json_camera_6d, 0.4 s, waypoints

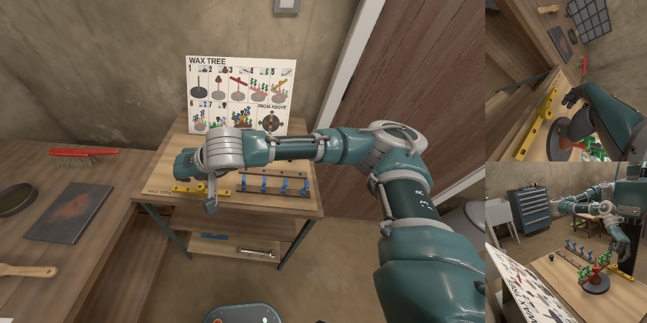R -130 46 520, 4 30 95, -100 -7 6, 39, tips 15 20 124, 24 74 126, 7 74 125, -10 40 66, -22 39 59. Camera 1377, 0 -66 -75
{"arm": {"position": [-0.130, 0.046, 0.520], "rotation": [-0.084, 0.951, -0.299, -0.996, -0.069, 0.061], "gripper": 0.039, "thumb": [0.015, 0.020, 0.124], "index": [0.024, 0.074, 0.126], "middle": [0.007, 0.074, 0.125], "ring": [-0.010, 0.040, 0.066], "little": [-0.022, 0.039, 0.059]}}

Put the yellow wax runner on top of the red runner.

{"arm": {"position": [-0.131, 0.063, 0.537], "rotation": [-0.085, 0.950, -0.299, -0.996, -0.071, 0.059], "gripper": 0.039, "thumb": [0.015, 0.020, 0.124], "index": [0.024, 0.075, 0.125], "middle": [0.007, 0.074, 0.125], "ring": [-0.010, 0.040, 0.066], "little": [-0.021, 0.039, 0.059]}}
